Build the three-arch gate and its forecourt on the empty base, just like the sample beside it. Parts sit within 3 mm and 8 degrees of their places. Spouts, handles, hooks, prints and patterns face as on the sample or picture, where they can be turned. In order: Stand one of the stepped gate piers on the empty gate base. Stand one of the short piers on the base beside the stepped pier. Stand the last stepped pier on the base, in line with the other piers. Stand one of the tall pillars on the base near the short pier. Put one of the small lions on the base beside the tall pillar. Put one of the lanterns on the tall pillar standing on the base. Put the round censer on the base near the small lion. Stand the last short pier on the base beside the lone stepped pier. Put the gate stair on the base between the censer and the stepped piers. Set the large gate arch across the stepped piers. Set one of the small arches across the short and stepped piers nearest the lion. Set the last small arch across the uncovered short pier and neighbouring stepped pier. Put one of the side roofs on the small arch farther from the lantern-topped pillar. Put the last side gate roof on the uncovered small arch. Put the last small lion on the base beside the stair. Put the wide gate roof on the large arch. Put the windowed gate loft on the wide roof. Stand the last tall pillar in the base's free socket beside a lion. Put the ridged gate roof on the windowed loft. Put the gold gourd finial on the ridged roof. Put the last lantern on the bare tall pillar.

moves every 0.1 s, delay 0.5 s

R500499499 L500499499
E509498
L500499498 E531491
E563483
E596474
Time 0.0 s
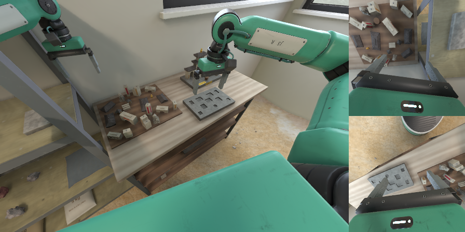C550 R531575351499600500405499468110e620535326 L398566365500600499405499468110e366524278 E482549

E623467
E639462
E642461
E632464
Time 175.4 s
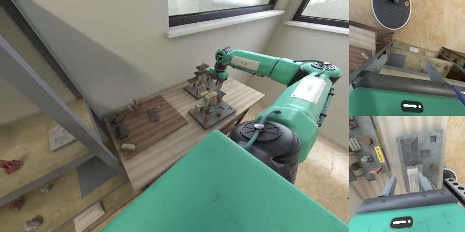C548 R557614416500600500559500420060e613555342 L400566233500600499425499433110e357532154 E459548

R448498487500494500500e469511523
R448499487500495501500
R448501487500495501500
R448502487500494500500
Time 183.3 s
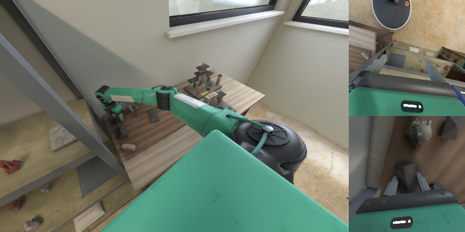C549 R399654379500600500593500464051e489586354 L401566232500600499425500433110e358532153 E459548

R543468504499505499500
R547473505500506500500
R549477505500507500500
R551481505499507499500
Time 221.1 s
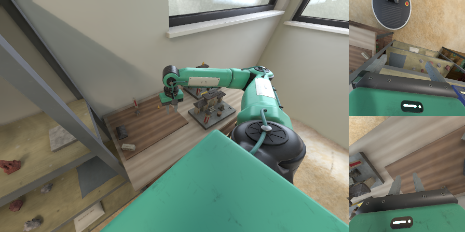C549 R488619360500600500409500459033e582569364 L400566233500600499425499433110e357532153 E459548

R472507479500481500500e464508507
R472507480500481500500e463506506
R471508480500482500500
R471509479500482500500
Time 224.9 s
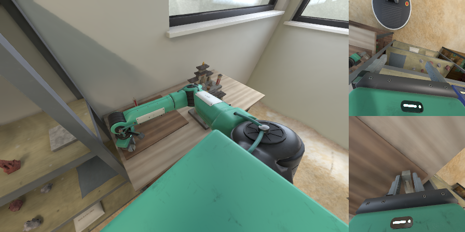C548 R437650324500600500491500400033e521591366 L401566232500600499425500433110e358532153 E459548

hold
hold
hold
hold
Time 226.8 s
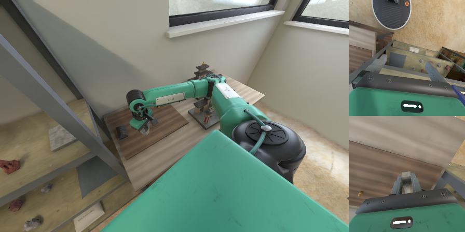C549 R460630340499600500447499415023e551579371 L400566232500600499425500433110e358532153 E459548

R528488518500519500500
R528488517500518500500
R528489517500518499500
R528489518500518499500
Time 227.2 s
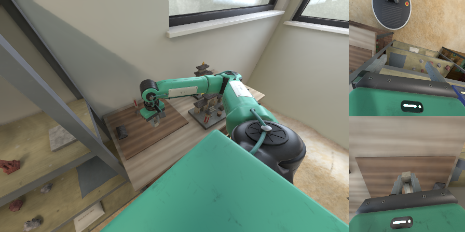C549 R473624349499600500426499433023e566574369 L400566232500600499425500433110e358532153 E459548

R527489518501518500500
R527489518501518500500
R528489518500518500500
R528490518500518500500
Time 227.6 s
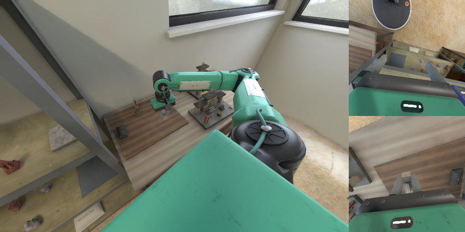C549 R485619357499600499410499457023e580570365 L400566232500600499425499433110e357532153 E459548

R528490517500518500500
R528490517500519500500
R528490518501519500500
R528490518501518500500
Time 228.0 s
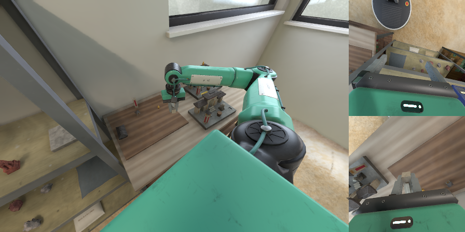C549 R497614366499600500401499484023e592565360 L400566233500600499425499433110e357532153 E459548

R529491518500518500500
R529491519500518500500
R529491519501518500500
R530492519501518499500
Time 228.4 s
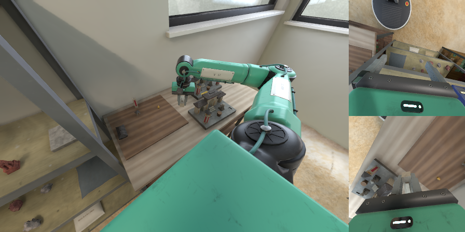C549 R509611374499600499401499513023e602561353 L400566233500600499425499433110e357532153 E459548

R531493519500518499500
R531493520500518500500
R531493520500519500500
R532494521501518500500
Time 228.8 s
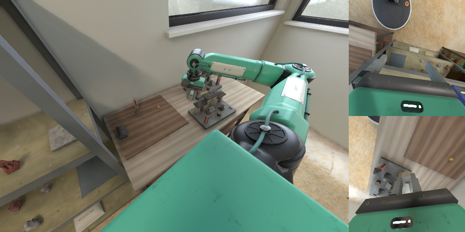C549 R522607383499600500408499540023e610557346 L400566233500600499425499433110e357532153 E459548

R532496521501517500500
R531500520500515500500
R528504518500512500500
R520510512501507499500
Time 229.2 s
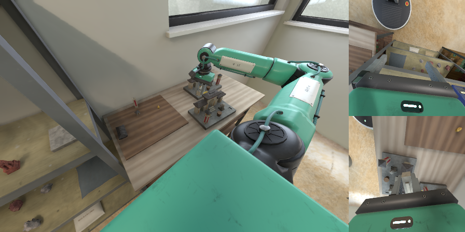C549 R535605393499600500423500564023e615554341 L400566233500600499425499433110e357532153 E459548

R512515506
R505514502
R501509500
R500503499
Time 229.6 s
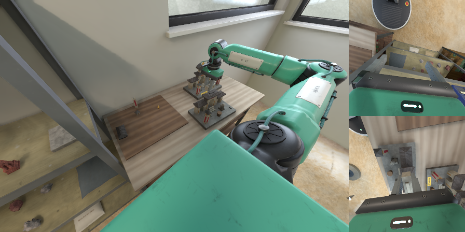C549 R549605403499600499441500581023e618552337 L400566233500600499425499433110e357532153 E459548

hold
R500498498
hold
hold
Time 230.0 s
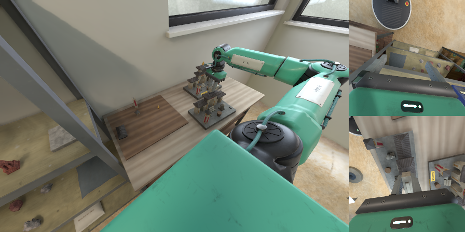C549 R554611406500600500445500583023e618552337 L400566233500600499425499433110e357532153 E459548

hold
R499497498
R498497497
hold
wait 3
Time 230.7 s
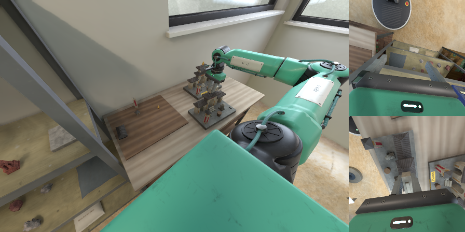C549 R554612406500600500445500583023e618552337 L400566233500600499425499433110e357532153 E459548

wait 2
R500499499500500500500
R500502499
R500504499
R500503499
R500502498
R500503498
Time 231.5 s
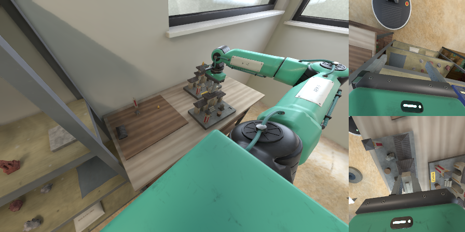C549 R554612405500600500445500583023e618552337 L400566233500600499425499433110e357532153 E459548

R500504498
R500502499
R500501499
hold
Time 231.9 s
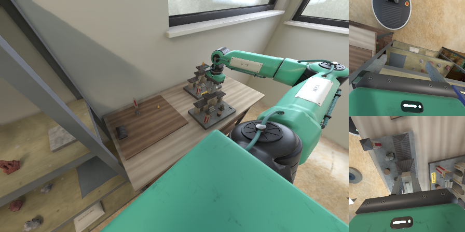C549 R553614406499600500445500583023e618552337 L400566233500600499425499433110e357532153 E459548

hold
hold
R500498499
hold
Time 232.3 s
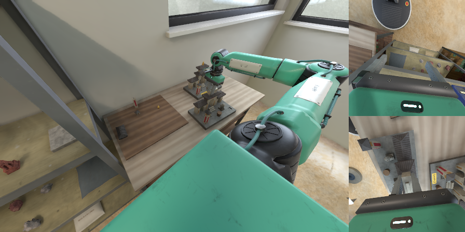C549 R553616406500600500445500583023e618552337 L400566233500600499425499433110e357532153 E459548

hold
hold
R500499499500500500510
R500499499500500500509
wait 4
R500489498
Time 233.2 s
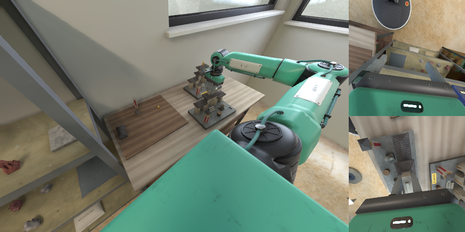C549 R553616406499600500445500583033e618552338 L400566233500600499425499433110e357532153 E459548

R499478498
R493474499500499500500
R483475499500498500500
R467480500501493499500
R455486501501487498500
R449491501501484498500
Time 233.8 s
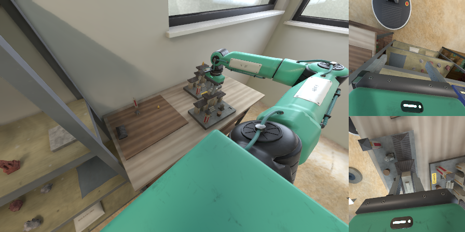C549 R553613406499600500445500583032e618552337 L400566233500600499425499433110e357532153 E459548

R448495501502484499500
R448498501502484499500
R448499501502483499500
R448501501502482499500e458510526
